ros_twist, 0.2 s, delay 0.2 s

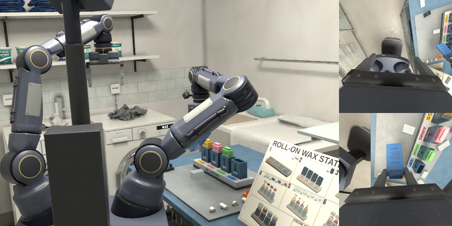R 322 -420 249, -5 -3 -100, 61 -79 0, 47. L 374 -55 457, 0 0 -100, 0 -100 0, 110. Base. Camera -1096 -148 622, 98 -10 -20, -11 -99 -4

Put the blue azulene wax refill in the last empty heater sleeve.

right_twist: {linear: {x: 0.008, y: -0.077, z: 0.017}, angular: {x: -0.20, y: 0.18, z: 0.66}}
right_gripper: {position: 0.041}
left_twist: {linear: {x: 0.000, y: 0.000, z: 0.000}, angular: {x: 0.00, y: 0.00, z: 0.00}}
left_gripper: {position: 0.110}
cmd_vel: {linear: {x: 0.000, y: 0.000}, angular: {z: 0.00}}
